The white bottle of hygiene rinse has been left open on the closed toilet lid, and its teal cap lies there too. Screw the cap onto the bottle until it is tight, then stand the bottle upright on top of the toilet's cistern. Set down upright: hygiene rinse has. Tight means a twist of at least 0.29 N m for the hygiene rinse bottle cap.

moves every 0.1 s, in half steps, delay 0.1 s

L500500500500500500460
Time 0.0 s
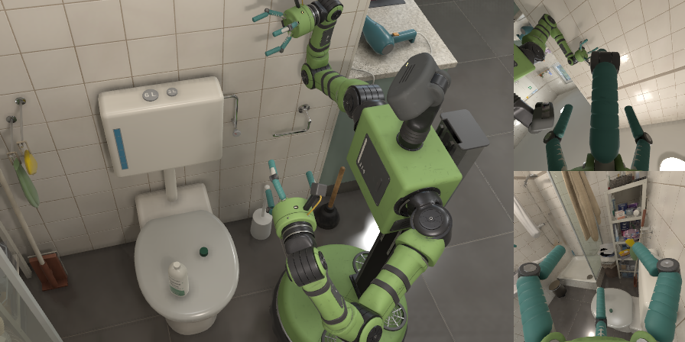C554 R520743541417507444445469578102e570809578 L529735419484507598401501484102e576790355

R495506496499500497500 L497504505502496496500
R486518487497498492500 L491512514504492491500
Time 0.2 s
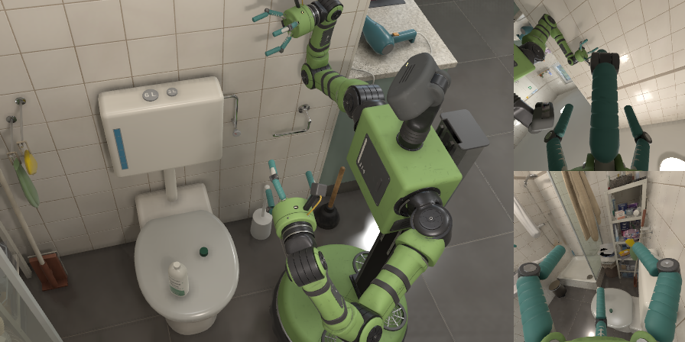C554 R520743541417507444445469578102e570809578 L529735419484507598401501484094e576790355

R476534475496496485500 L484522523507484481500
R466546466494494479500 L475532533510478474500
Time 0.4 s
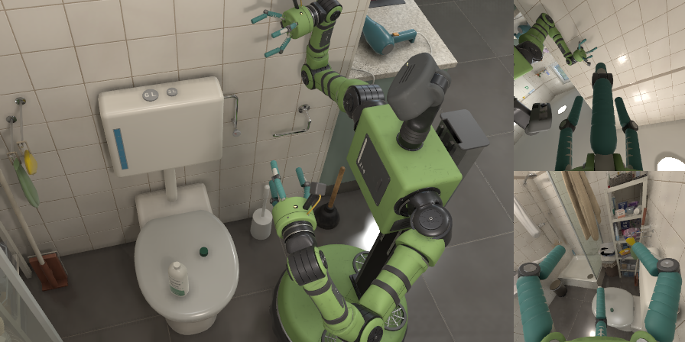C554 R519744540418508444444471578102e570809578 L529736420482506598402504481062e577790355

R458556458493494474500 L469538541513474469500
R454562453492494471500 L467544546514470467500
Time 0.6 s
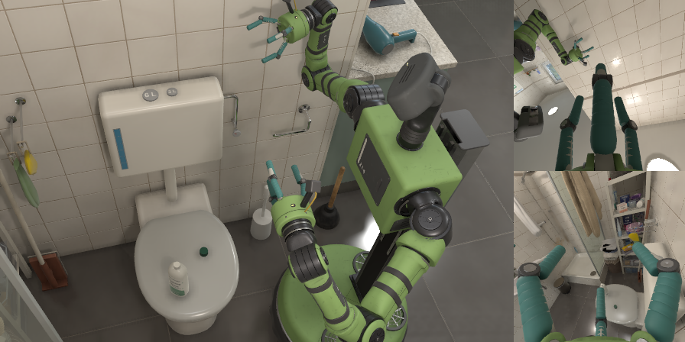C554 R516748538419512442441475577102e570810577 L526739423476505597404512475062e578792354

R453568451491494469500 L468544549515468465500
R451568450491494469500 L468546549516468463500
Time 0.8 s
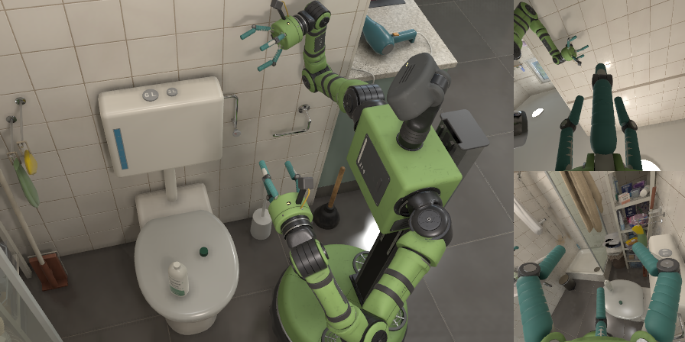C554 R512753534422517441438482576102e571811577 L524742426468504595408522468062e580794354

R451568450491494469500 L468546549514468462500
R452568448491492469500 L465548550514468462500
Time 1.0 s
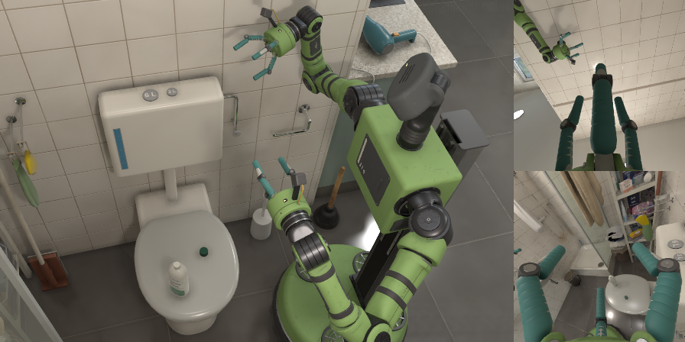C554 R509757531424521439436488576102e571811577 L522745429462504592412530463062e582795352

R451568450492492467500 L465548550514466462500
R451568450491492469500 L465548550516466463500
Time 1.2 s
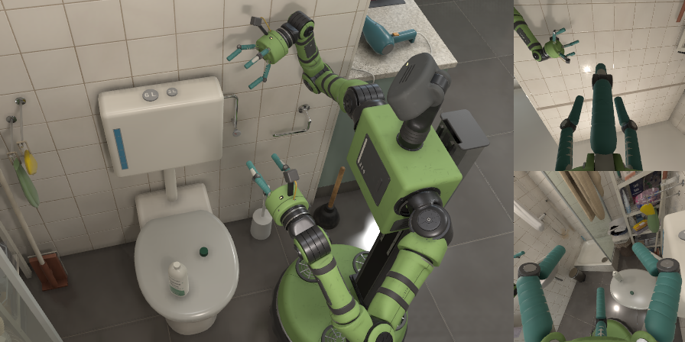C554 R504764525428527436433498574102e571811577 L518750434453506588422543455062e584795352

R451568450491494469500 L468548549516466463500
R451568450491494469500 L468548547516468463500
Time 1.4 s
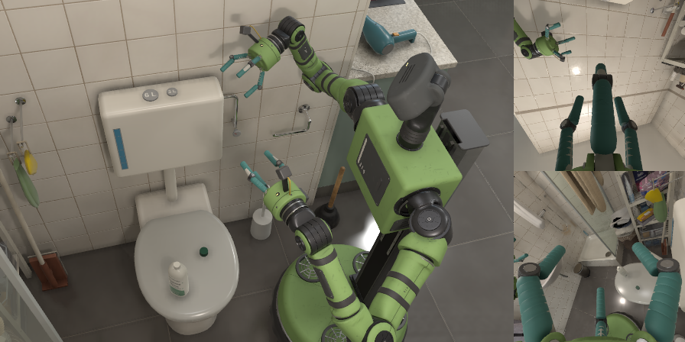C554 R500769521432532434432506573102e571811577 L515754439445508583432553450062e584794351

R452566448491494469500 L470556548516468461500
R452566448491494469500 L472566549516468461500
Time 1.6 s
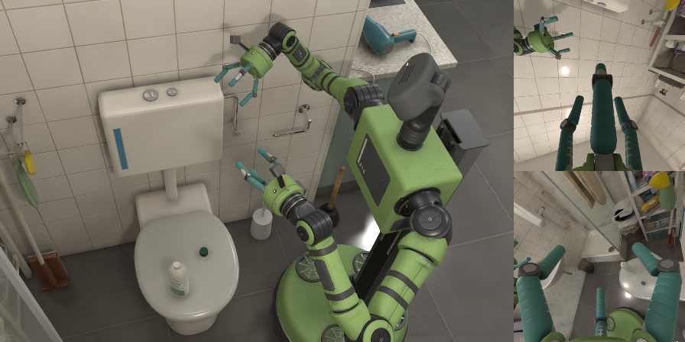C554 R496775517436536432431514571102e570810578 L513758442439510578442562447062e582793352

R452562448492494470500 L476580549516466461500
R453562446492492470500 L479594548516466463500
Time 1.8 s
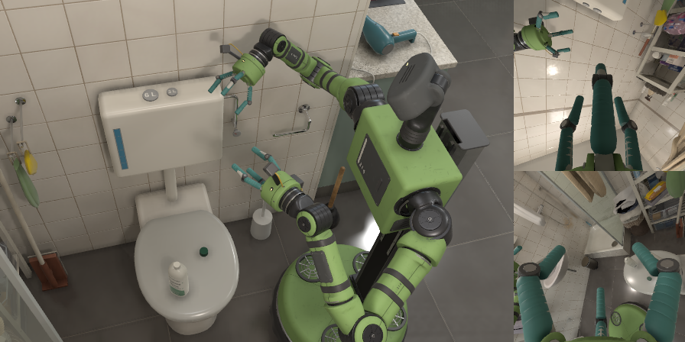C554 R492780513441540430432522570102e569808578 L511763447433514573454570445062e579794354

R451560445491492469500 L484606546516466463500
R451560445491494469500 L486614547516466463500
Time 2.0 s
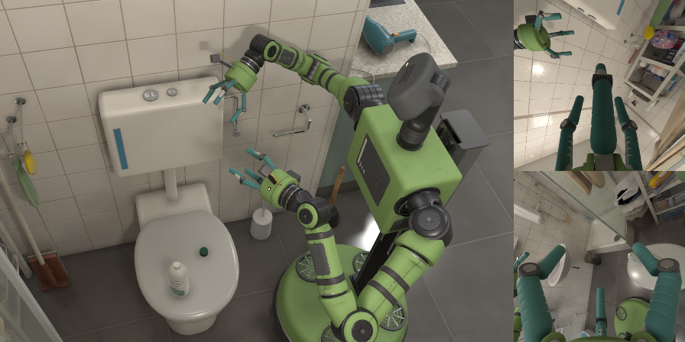C554 R488785508446543428432529568102e567804579 L509771450428518567467576444062e576799359

R451558445491494469500 L488618548515466460500
R451558445491494469500 L488620548515466460500
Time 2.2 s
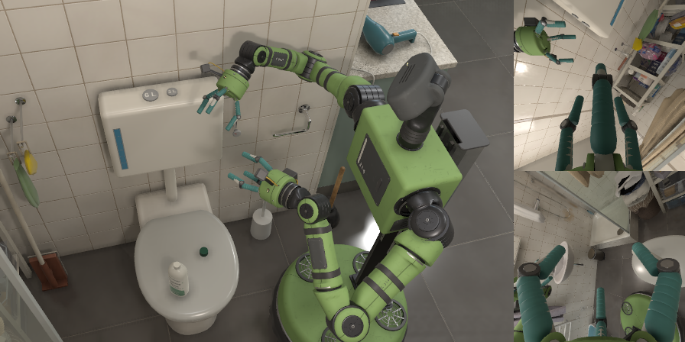C554 R484790504452546425434537565102e563801579 L508780454425523562480581445062e574805364

R451558445491494469500 L488620548514466462500e491572582
R450558443491494469500 L490622548514466462500e498570583
